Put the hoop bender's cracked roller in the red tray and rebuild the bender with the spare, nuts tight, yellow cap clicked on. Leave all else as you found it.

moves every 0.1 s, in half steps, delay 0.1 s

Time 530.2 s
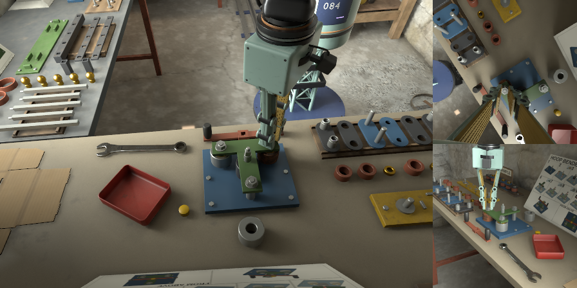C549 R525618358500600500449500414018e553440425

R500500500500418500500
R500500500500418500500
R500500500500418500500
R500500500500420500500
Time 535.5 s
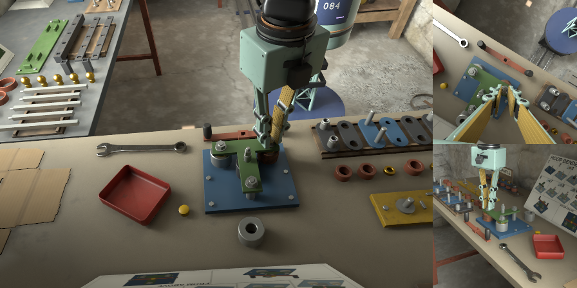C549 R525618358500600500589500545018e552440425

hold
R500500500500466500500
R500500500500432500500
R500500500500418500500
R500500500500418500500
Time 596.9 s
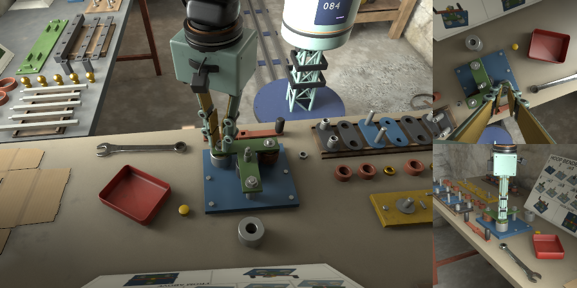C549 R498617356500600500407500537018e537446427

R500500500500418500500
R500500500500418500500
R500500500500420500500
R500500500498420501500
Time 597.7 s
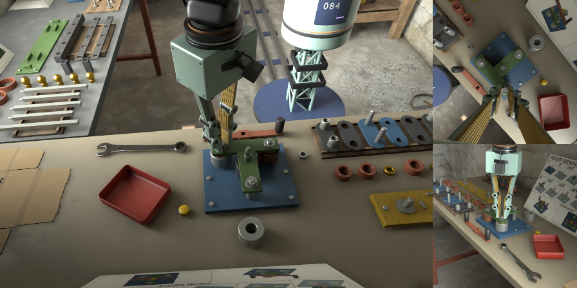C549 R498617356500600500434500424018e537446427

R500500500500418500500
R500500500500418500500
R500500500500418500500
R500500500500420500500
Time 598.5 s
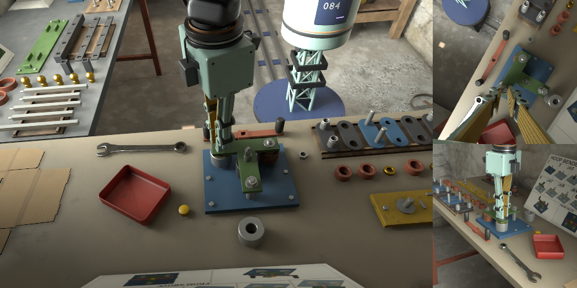C549 R498617356500600500556500417018e537446427

R500500500500456500500
R500500500500484500500
hold
hold
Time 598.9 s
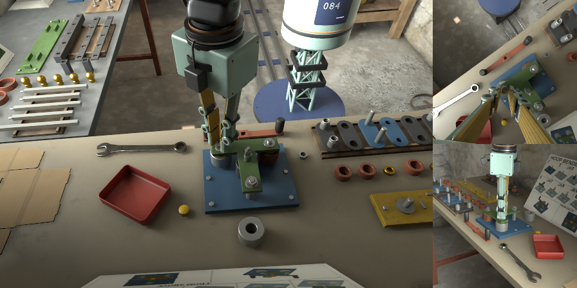C549 R498617356500600500577500436028e537446427

hold
hold
hold
R500500500500534500500
R500500500500568500500
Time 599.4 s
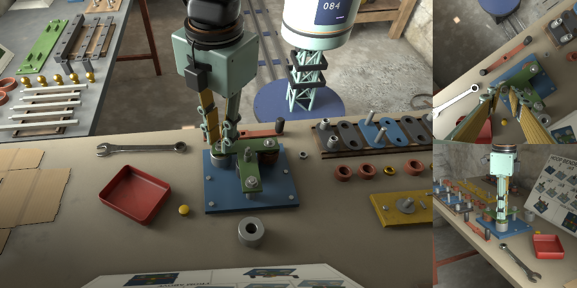C549 R498617356500600500575500434028e537446427

R500500500500582500500
R500500500500582500500
R500500500500582500500
R500500500500582500500
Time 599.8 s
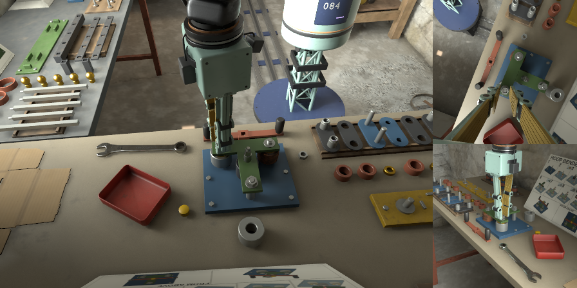C549 R498617356500600500524500403028e537446427

R500500500500582500500
R500500500500582500500
R500500500500582500500
R500500500500582500500
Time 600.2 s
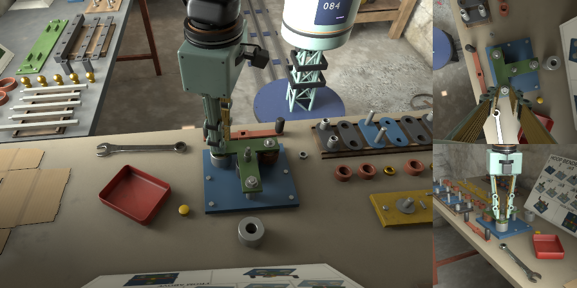C549 R498617356500600500456500410028e537446427

R500500500500582500500
R500500500500580500500
R500500500500582500500
R500500500500582500500
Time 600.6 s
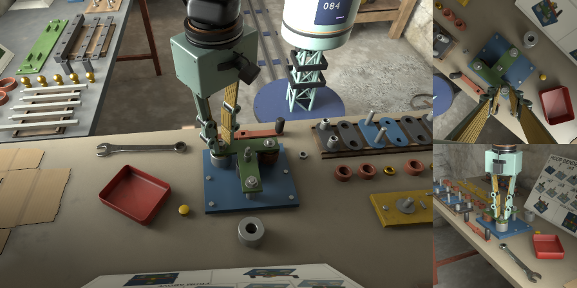C549 R498617356500600500416500445028e537446427

R500500500500582500500
R500500500500580500500
R500500500500580500500
R500500500500582500500
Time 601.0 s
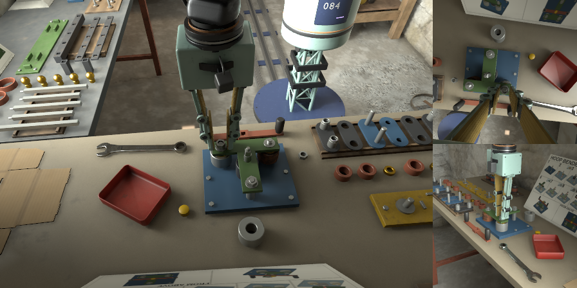C549 R498617356500600500400500504028e537446427

R500500500500582500500
R500500500500582500500
R500500500500582500500
R500500500500582500500
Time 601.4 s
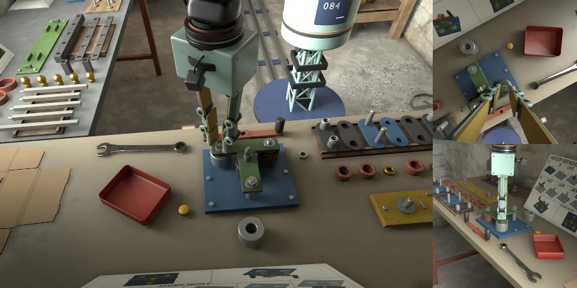C549 R498617356500600500421500561028e537446427

R500500500500582500500
R500500500500582500500
R500500500500580500500
R500500500500580500500
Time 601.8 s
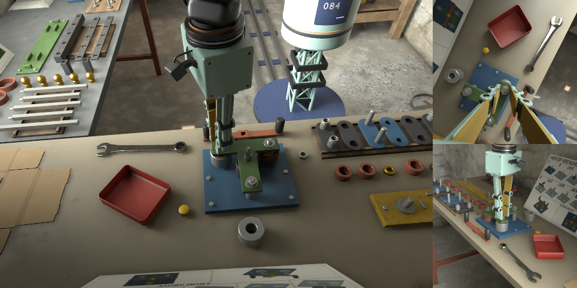C549 R498617356500600500471500596028e537446427

R500500500500582500500
R500500500500582500500
R500500500500582500500
R500500500500582500500
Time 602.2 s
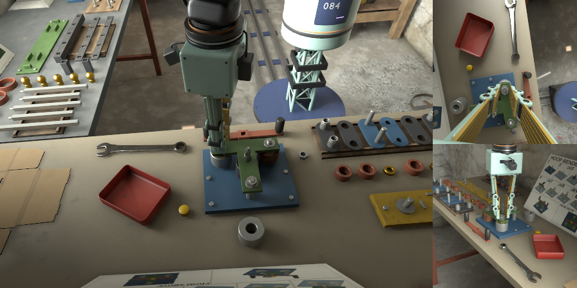C549 R498617356500600500531500595028e537446427

R500500500500582500500
R500500500500582500500
R500500500498582501500
R500500500498572501472
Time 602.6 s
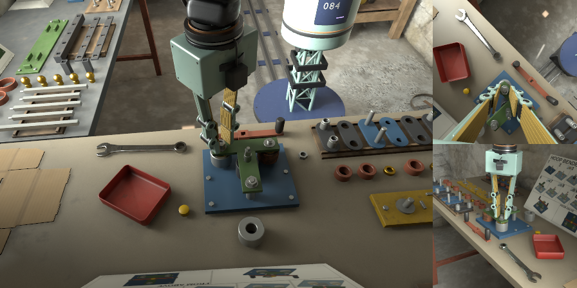C549 R498617356500600500585500553028e537446427

R500500500500542500500
R500500500500516500500
hold
hold
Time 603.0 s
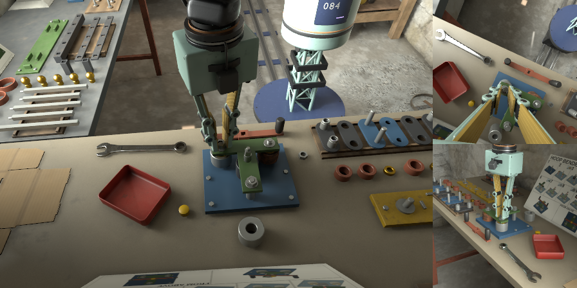C549 R498617356500600500594500534018e537446427

hold
hold
R500500500500466500500
R500498500500432500500
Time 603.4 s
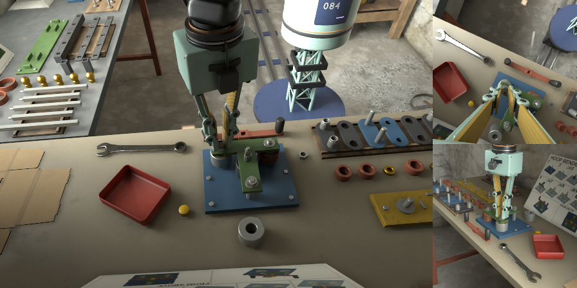C549 R498617356500600500593500537018e537446427

R500498500500418500500
R500498500500418500500
R500498500500418500500
R500498500500418500500
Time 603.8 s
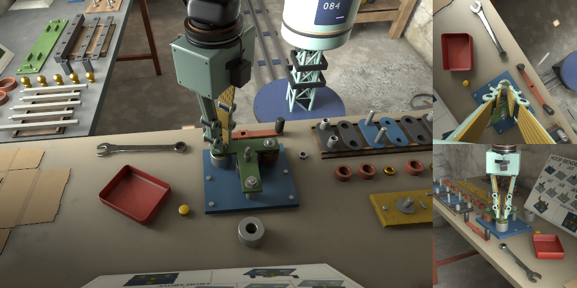C549 R498617356500600500548500588018e537446427

R500498500500418500500
R500500500500418500500
R500500500500418500500
R500500500500418500500
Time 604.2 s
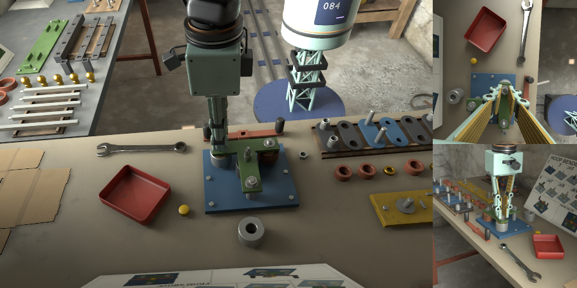C549 R498617356500600500489500599018e537446427

R500500500500418500500
R500500500500418500500
R500500500500418500500
R500500500500418500500
